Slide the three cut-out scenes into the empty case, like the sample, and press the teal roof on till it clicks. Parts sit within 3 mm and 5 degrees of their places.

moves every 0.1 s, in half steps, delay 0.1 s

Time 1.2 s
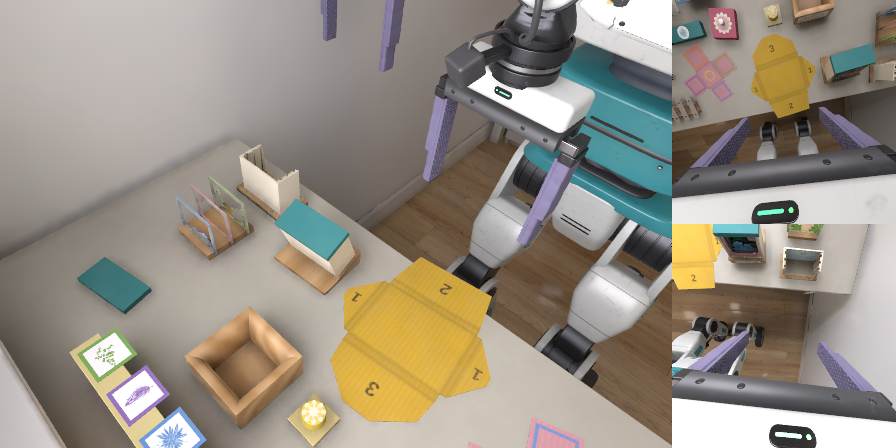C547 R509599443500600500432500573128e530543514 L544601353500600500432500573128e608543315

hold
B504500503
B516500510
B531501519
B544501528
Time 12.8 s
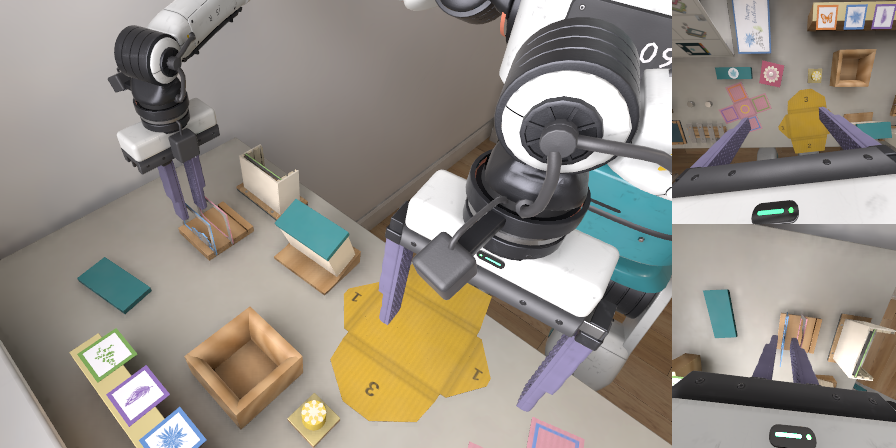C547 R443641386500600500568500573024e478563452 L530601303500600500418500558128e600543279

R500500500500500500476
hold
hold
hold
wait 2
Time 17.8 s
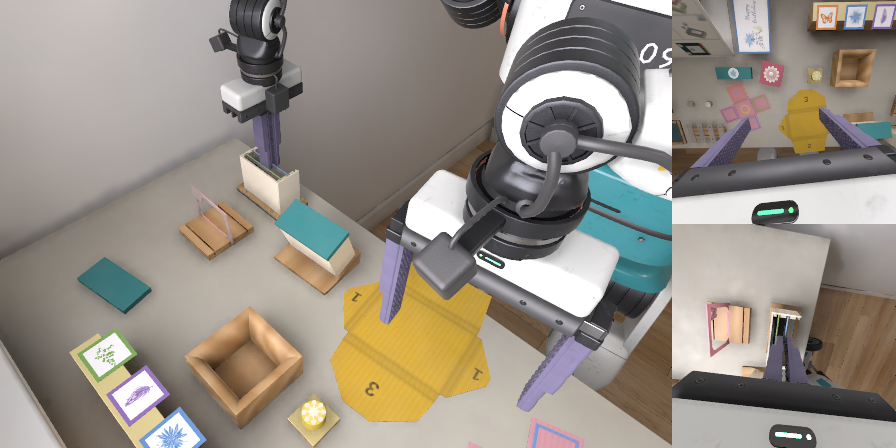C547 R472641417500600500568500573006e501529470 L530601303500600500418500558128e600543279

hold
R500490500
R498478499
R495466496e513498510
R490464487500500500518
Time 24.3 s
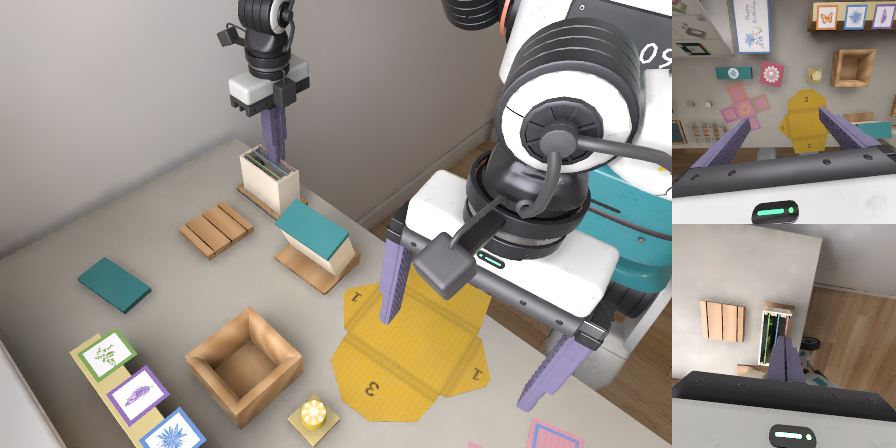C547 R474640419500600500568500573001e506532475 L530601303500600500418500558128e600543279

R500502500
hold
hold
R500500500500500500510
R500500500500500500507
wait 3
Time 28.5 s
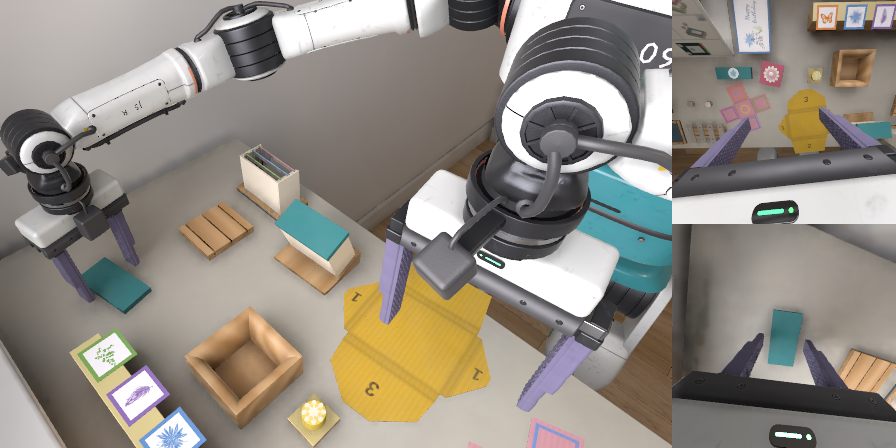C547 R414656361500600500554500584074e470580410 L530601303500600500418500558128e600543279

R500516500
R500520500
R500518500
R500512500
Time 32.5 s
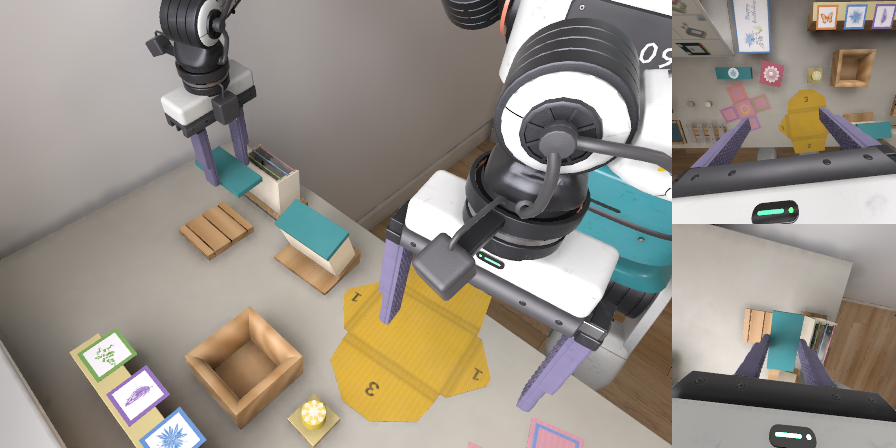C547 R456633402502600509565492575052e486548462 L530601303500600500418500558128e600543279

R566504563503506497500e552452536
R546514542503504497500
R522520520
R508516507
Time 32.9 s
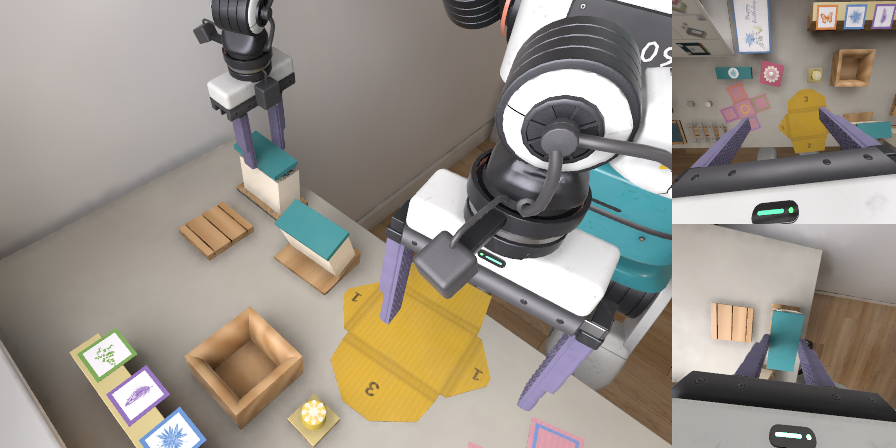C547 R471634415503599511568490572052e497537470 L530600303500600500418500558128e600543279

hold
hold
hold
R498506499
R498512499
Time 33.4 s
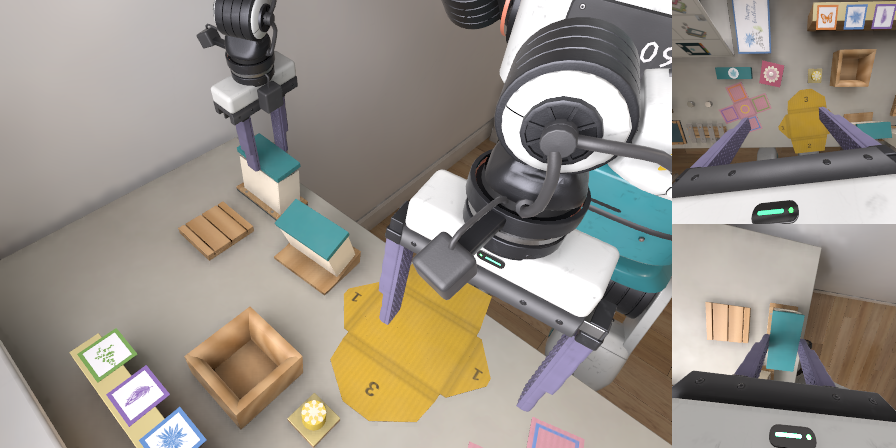C547 R471636415504599511568489572053e496537470 L530601303500600500418500558128e600543279

R500510500
R499506502500500500496
R500504506499500502508
R500502511
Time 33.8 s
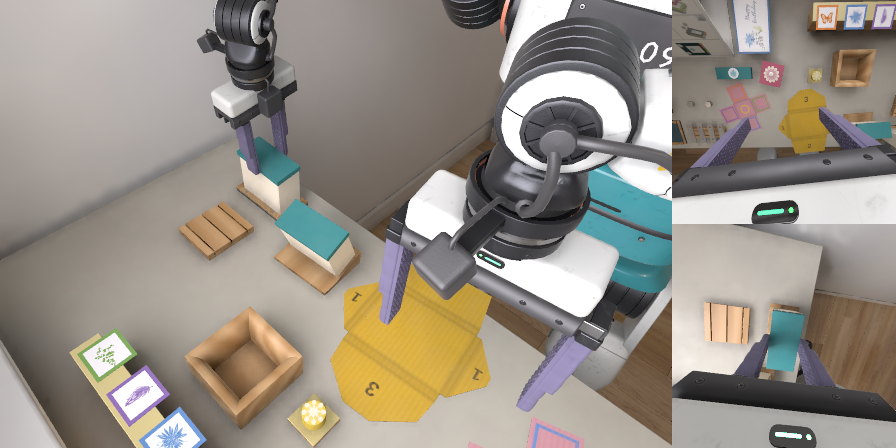C547 R471638415504599511568489572053e496537469 L530601303500600500418500558128e600543279

R501502509497500501500
R499504502493500502500
R499504502492500503500
R499504502490500503500
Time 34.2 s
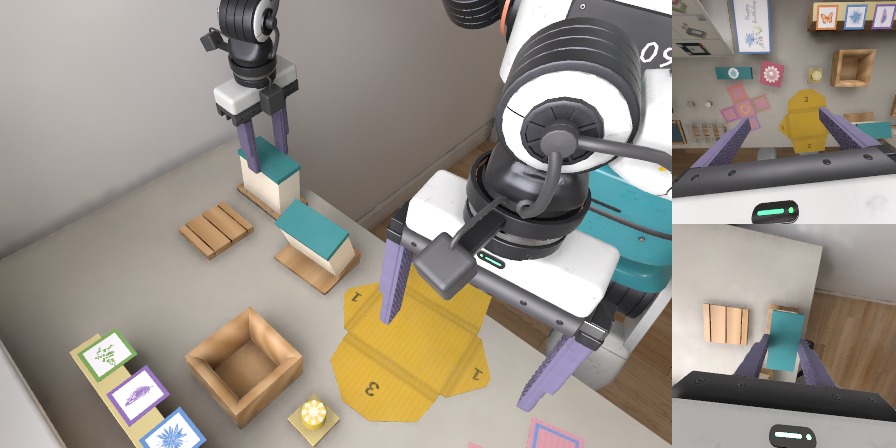C547 R471638416502600508568492573053e498536471 L530601303500600500418500558128e600543279

R499506502490500503500
R500506500492500503500
R501506498
R501506496
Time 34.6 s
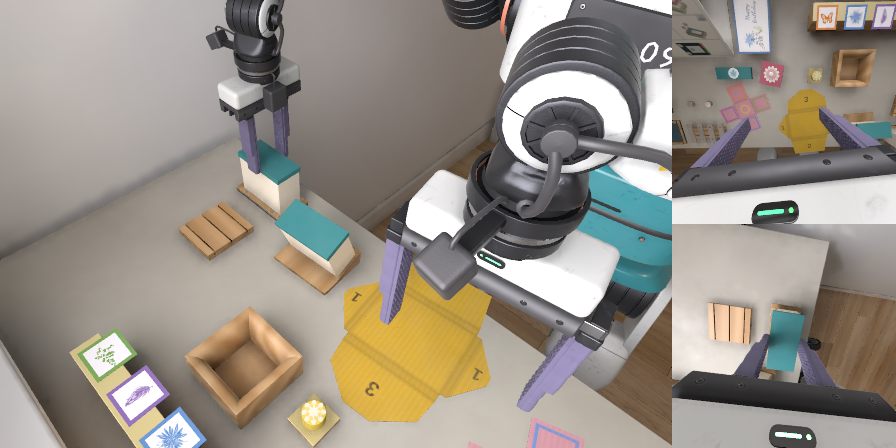C547 R471640416500600501568500573054e502533473 L530601303500600500418500558128e600543279

hold
hold
hold
R498500499500500500510
R498500499500500500509
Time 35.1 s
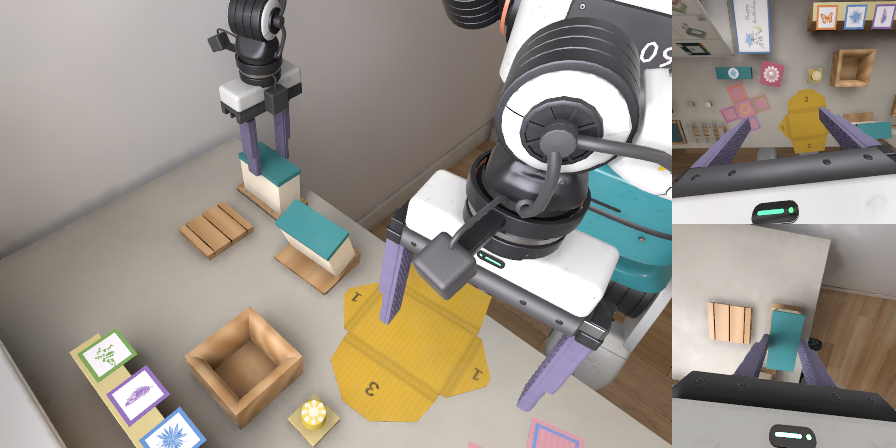C547 R471640416500600501568500573054e501534472 L530601303500600500418500558128e600543279

R500500500
hold
hold
hold
R500494500
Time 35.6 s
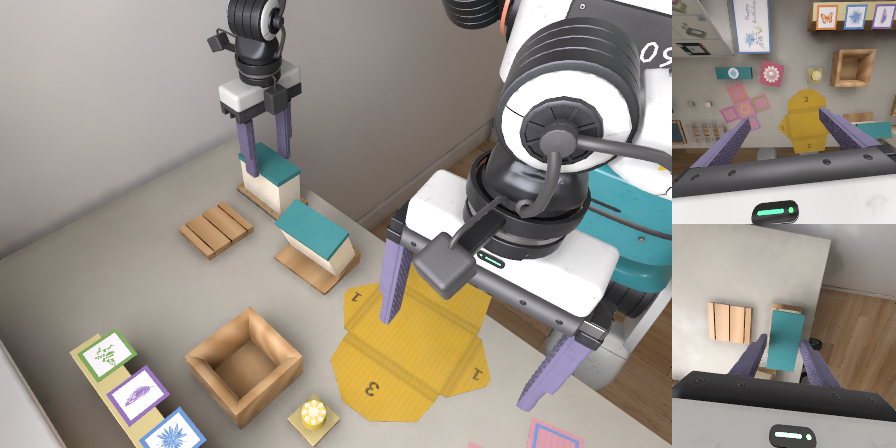C547 R471640416500600501568500573063e501534472 L530601303500600500418500558128e600543279

R500486500
R500482500
R500482500
R500486500498500499461
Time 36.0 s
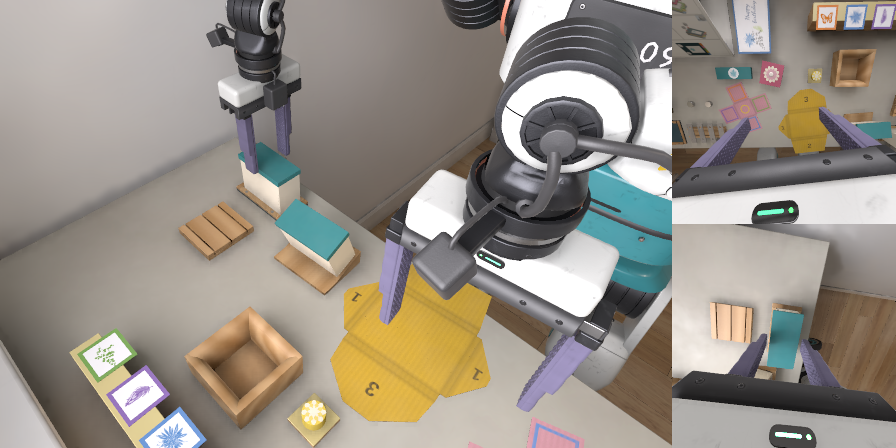C547 R471638416500600501568500573063e502533473 L530601303500600500418500558128e600543279

R500492500
R500496500
hold
hold
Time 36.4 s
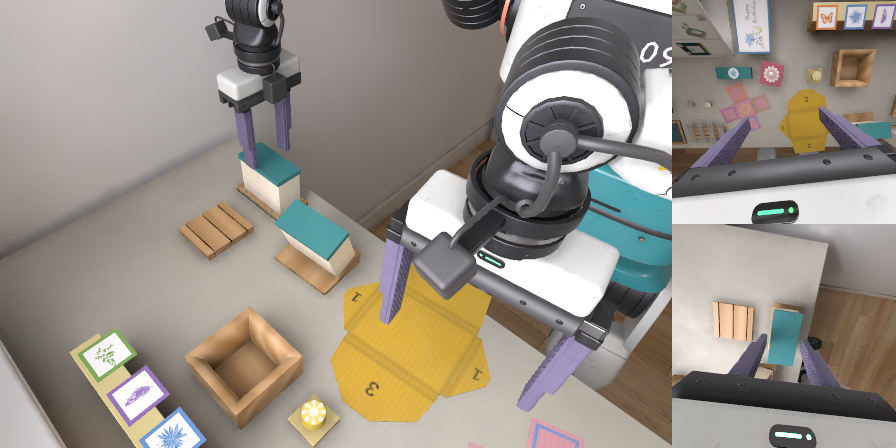C547 R471636416500600500568500573063e504532473 L530601303500600500418500558128e600543279

hold
hold
hold
hold
R500510500
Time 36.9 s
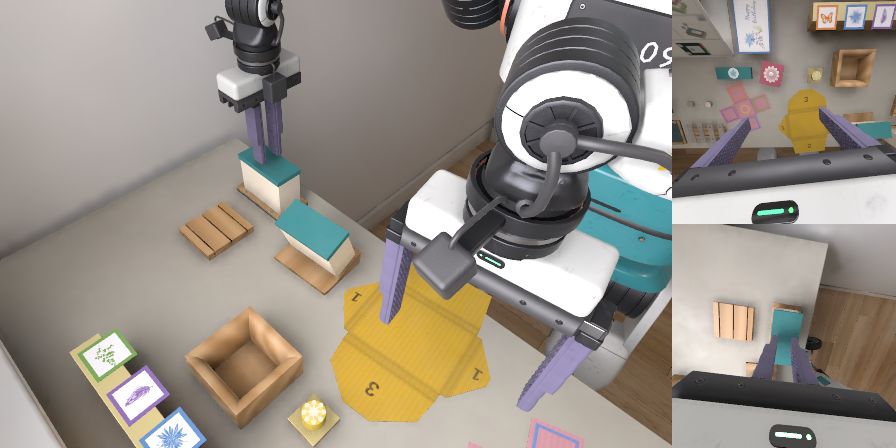C547 R471636416500600500568500573024e504532473 L530601303500600500418500558128e600543279

R500518500
R500520500
R500518500
R500516500
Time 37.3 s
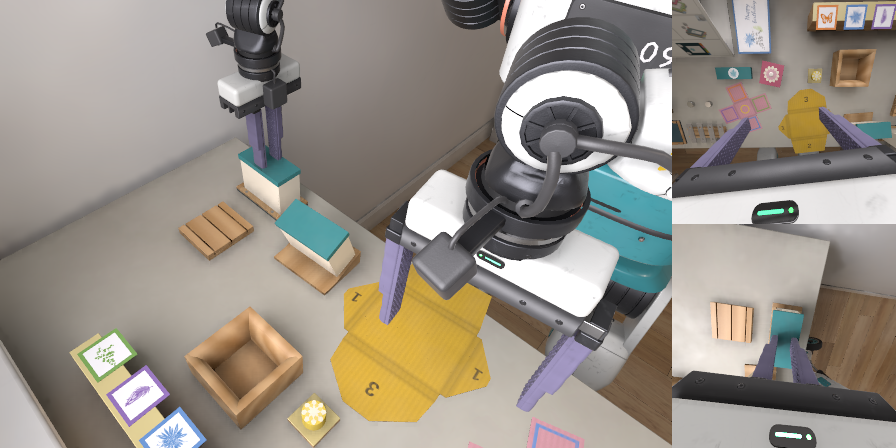C547 R471639416500600500568500573024e502533473 L530601303500600500418500558128e600543279

R502520501
R502522501
hold
hold
R500506500
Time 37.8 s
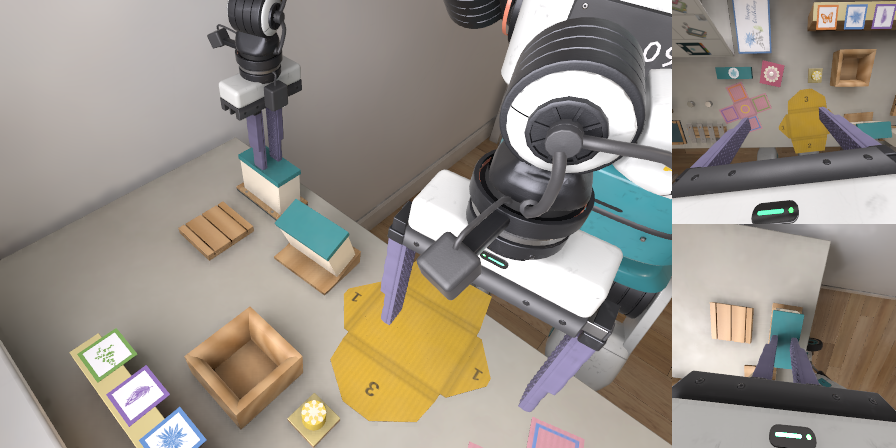C547 R471639416499600500568500573024e502533472 L530601303500600500418500558128e600543279

R500490500
R500462500
R503432499500500500540e530488516
R503418499500500500540e536488518
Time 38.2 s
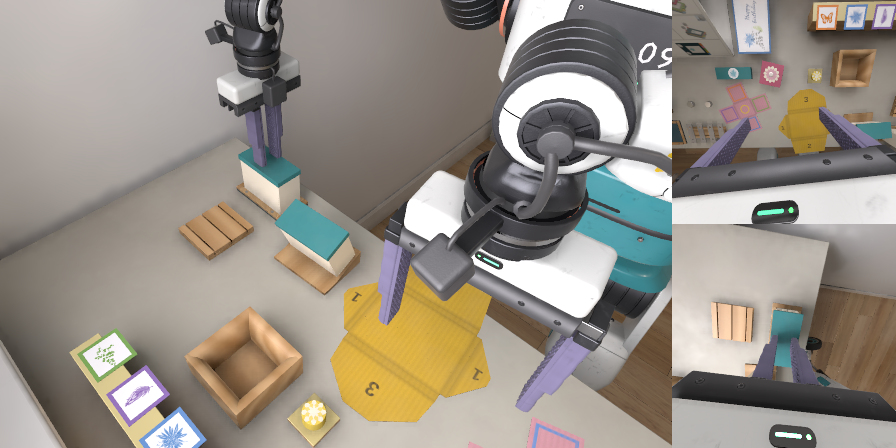C547 R471635416500600500568500573024e504532473 L530601303500600500418500558128e600543279

R500418500500500500540
R500438500500500500540
R500462500500500500540
R500482500501500498540
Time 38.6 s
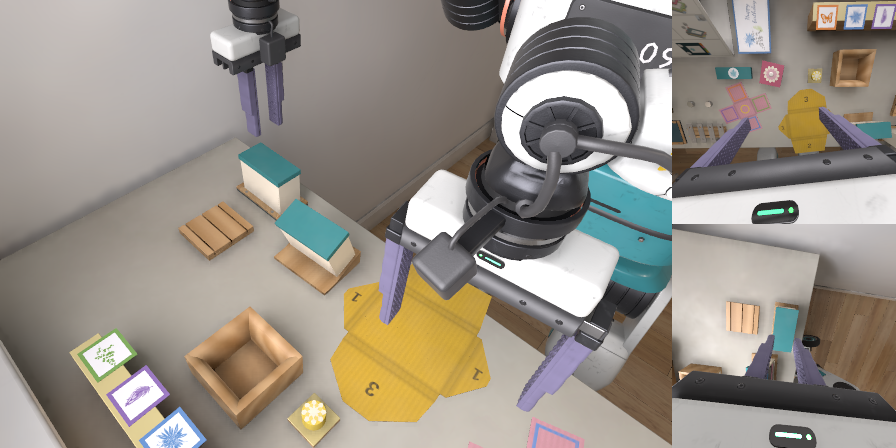C547 R471619416500600500568500573046e511529476 L530601303500600500418500558128e600543279

R498496499501500498525
R500502500500500500500
hold
hold
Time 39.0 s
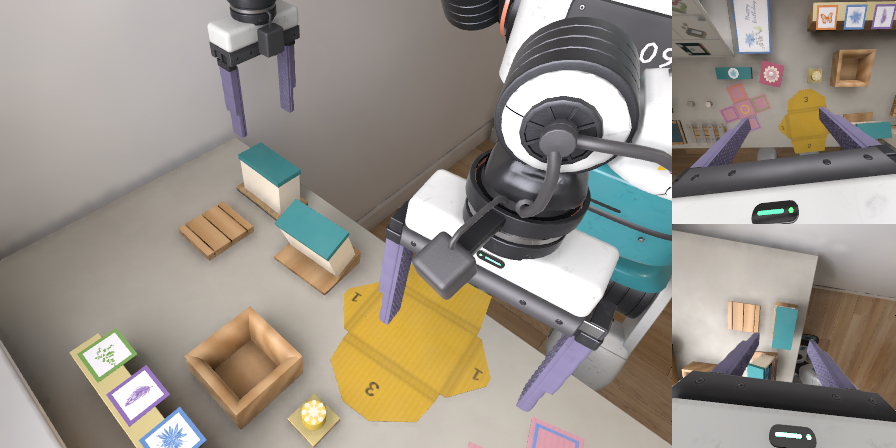C547 R471617416500600500568500573090e511529476 L530601303500600500418500558128e600543279

hold
hold
hold
hold
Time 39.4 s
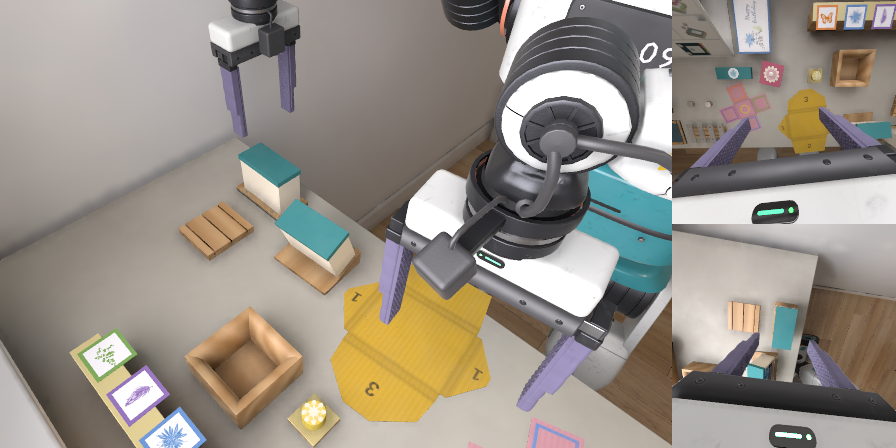C547 R471617416500600500568500573090e511529476 L530601303500600500418500558128e600543279

hold
hold
hold
hold
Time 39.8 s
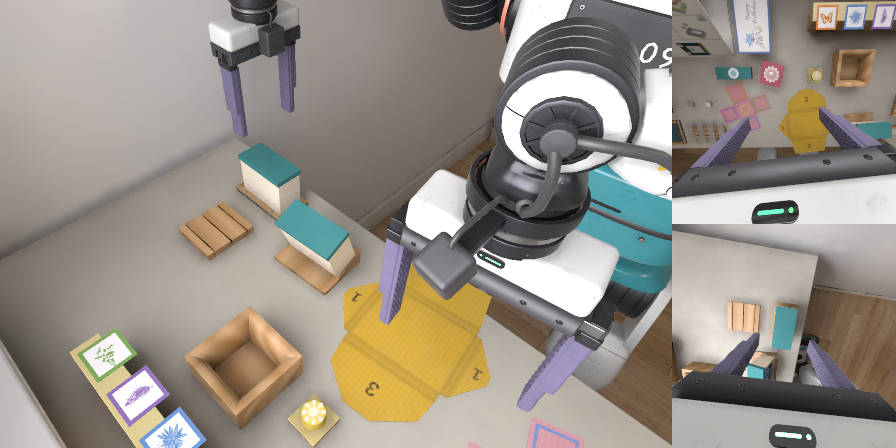C547 R471617416500600500568500573090e511529476 L530601303500600500418500558128e600543279

hold
hold
hold
hold
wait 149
done
